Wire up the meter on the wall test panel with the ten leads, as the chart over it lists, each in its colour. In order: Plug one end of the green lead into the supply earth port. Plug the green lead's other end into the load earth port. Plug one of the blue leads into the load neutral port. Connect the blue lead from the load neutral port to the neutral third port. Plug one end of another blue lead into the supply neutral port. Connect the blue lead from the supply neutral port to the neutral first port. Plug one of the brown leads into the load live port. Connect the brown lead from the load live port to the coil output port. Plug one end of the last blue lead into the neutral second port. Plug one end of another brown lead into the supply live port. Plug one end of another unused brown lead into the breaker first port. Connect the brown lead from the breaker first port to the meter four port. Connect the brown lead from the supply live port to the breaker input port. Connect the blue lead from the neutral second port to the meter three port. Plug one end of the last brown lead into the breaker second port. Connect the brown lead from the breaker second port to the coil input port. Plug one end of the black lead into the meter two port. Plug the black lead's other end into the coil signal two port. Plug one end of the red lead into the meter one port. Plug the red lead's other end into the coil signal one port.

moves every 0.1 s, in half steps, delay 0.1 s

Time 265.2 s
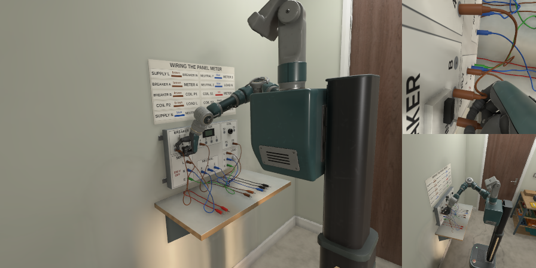C509 R465560494409542503541587528001t515535606i518556610m506546562r490543556l478542551e571489505

R488494514
R486494515
R485492516e493492496
R485492516e493494496
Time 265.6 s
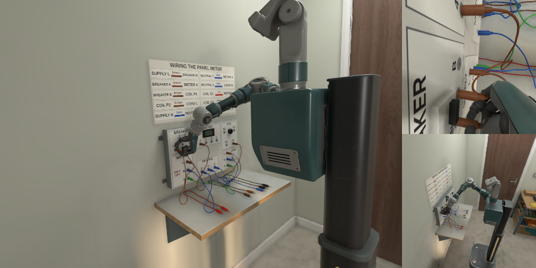C509 R464560495409541504541587527000t514536606i518556610m506546562r490543556l478542551e570490504

R482494517
R478494522
R476494525
R475494527
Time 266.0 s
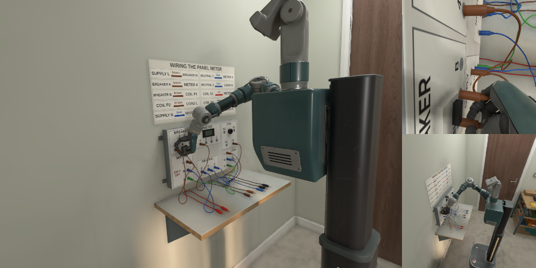C509 R464559496409542505541587526000t513536606i518557610m506546562r490543556l478542551e569489504

hold
R482496520
R493500507
R499502502
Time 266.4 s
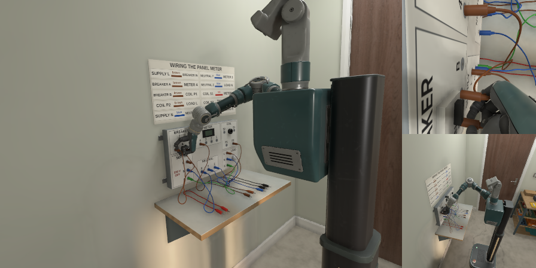C509 R464559496409542505541587526000t512536605i518557610m506546562r490543556l478542551e569489504

R499502502
hold
hold
hold
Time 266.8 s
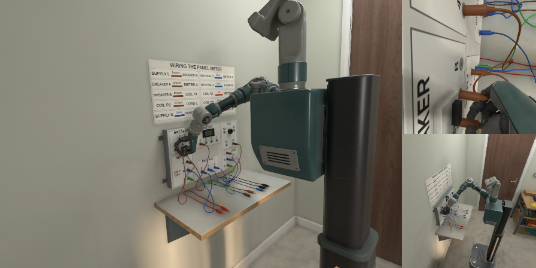C509 R464560496409541505541587527000t513536606i518557610m506546562r490543556l478542551e570489504

hold
R497500501t507524485i506475481
R498500499t506516491i504483487m500499503r500499502l500499501
R499500497t505503497i501498495m500498507r500498506l501498505
R501500498t504500500i500501498m500497508r500497507l501497506
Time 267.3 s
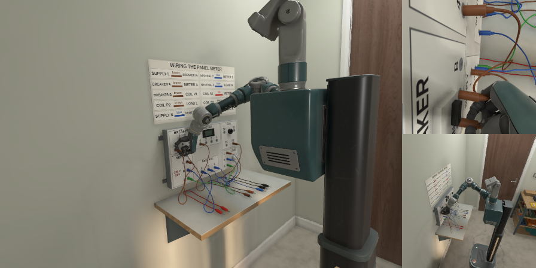C509 R464560495409541505541587527000t514535606i518556609m506545564r490542557l478541551e570489504

R510494499t503495501i499508499m500499508r500499507l501499507
R521490497501500498500t502488501i498514499r500500505
R530488491500502493500t500483501i497520499m500501503r500500503
R536490481499504487500t498488500i498514499m500501502l500500501
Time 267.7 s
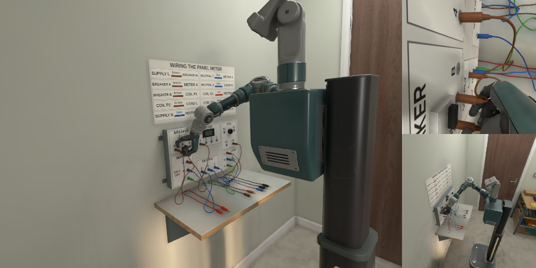C509 R467559496409542505542587527014t517527607i517568607m506543573r490540565l479539559e572488504

R546492470497508479500t499494499i500505500
R558498466495512471500e500468488
R573506469491516466500i500498501e505470489
R586514471487516465500e515484495
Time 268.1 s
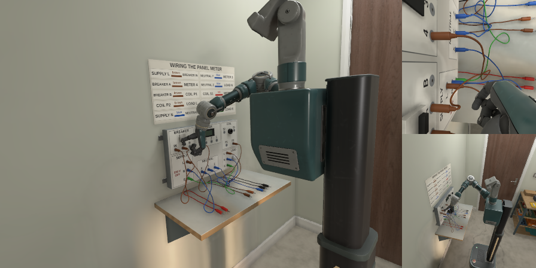C509 R479558491419557510558579521028t516518606i517577607m506544574r490540566l479539560e574483503

R599522481483516467500e536494504
R609528495483518472500e553504511
R614536505484518477500
R614540513485516483500
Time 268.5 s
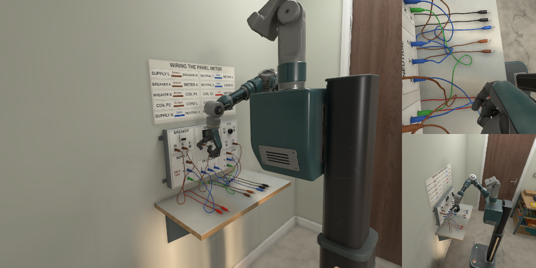C509 R502564488435575512576565504027t516518606i516576608m506544574r490540566l479539560e581480503

R615546518489516488500
R614550520492516490500e599556513
R610554522496518488500e597566509
R606558524499518483500e586572504
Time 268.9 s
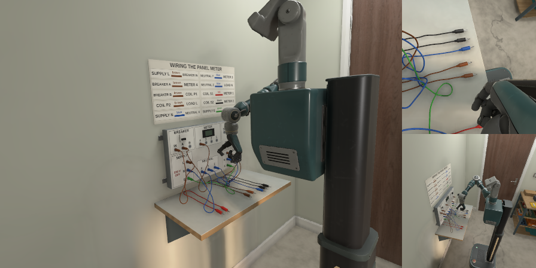C509 R527574493443581513581558489027t516518606i516576608m506544574r490540566l479539560e602489507

R601562525500516478500e570572498
R593566523499516473500e552558498
R582570521495518468500e523552501
R570572517491518466500e504544505
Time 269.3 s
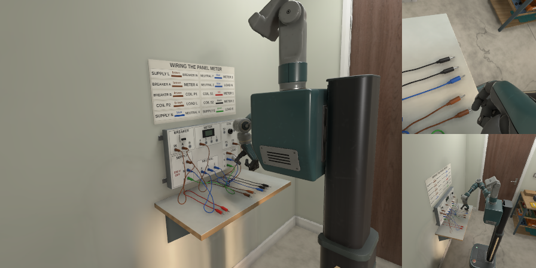C509 R549589499460590518587544478027t516518606i516576608m506544574r490540566l479539560e617503507

R555570515489516466500e480538508
R541566510487514465500e468540512
R526558505485512468500e458540513
R513548502484510473500
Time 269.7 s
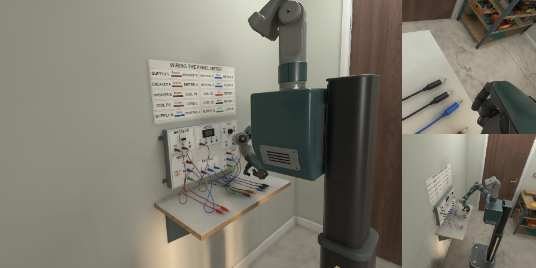C509 R562604502486598513592518465027t516518606i516576608m506544574r490540566l479539560e614512509

R506534502488508478500
R503524499492506483500
R501512498496502492500
R499502497
